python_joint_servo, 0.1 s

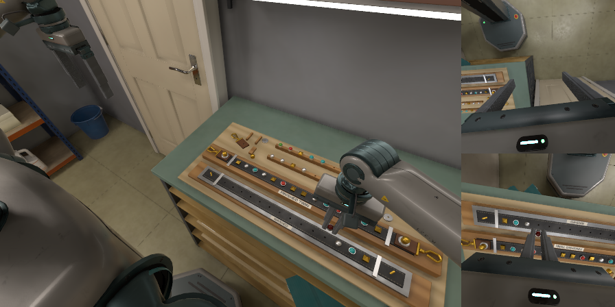R joints 78 69 -81 132 -95 91 -113, 440 -344 87, 0 0 -100, 8 100 0, 14. L joints 119 73 -84 124 -63 112 -123, 401 397 334, 0 0 -100, 0 100 0, 128. Torso joints 711. Base. Camera 118 -285 666, 54 39 -74, 51 -86 -8
right.servo_j([1.357, 1.201, -1.410, 2.298, -1.659, 1.592, -1.976])
right.gripper.move(0.014)
left.servo_j([2.069, 1.271, -1.466, 2.164, -1.096, 1.952, -2.147])
left.gripper.move(0.128)
torso.move(0.711)
base.move(0.000, 0.000, 0.000)

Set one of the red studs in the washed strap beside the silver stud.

right.servo_j([1.347, 1.215, -1.411, 2.325, -1.660, 1.588, -1.964])
right.gripper.move(0.000)
